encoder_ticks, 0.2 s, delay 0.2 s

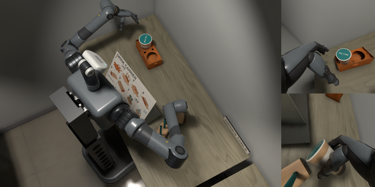R joints 25 89 -58 135 62 -51 16, 386 -260 47, -28 -23 -93, 67 64 -37, 96, tips 17 -12 122, 29 103 125, 6 107 125, -18 107 121. L joints 6 52 13 117 68 -82 18, 533 359 232, -4 -29 -96, -99 13 1, 96, tips 17 13 122, 29 -106 123, 6 -107 124, -18 -107 121. Torso joints 699. Base. Camera -148 -685 1792, 24 35 -90, 77 -64 -4
2338,3064,1387,3582,2754,1471,2233,96,17,-12,122,29,103,125,6,107,125,-18,107,121,2119,2637,2196,3379,2816,1110,2247,96,17,13,122,29,-106,123,6,-107,124,-18,-107,121,699,0,0,2048

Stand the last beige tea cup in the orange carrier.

2328,3060,1381,3579,2737,1478,2236,96,17,-13,122,29,106,123,6,107,125,-18,107,121,2103,2639,2200,3397,2793,1117,2256,96,17,13,122,29,-106,123,6,-107,124,-17,-107,121,699,0,0,2048
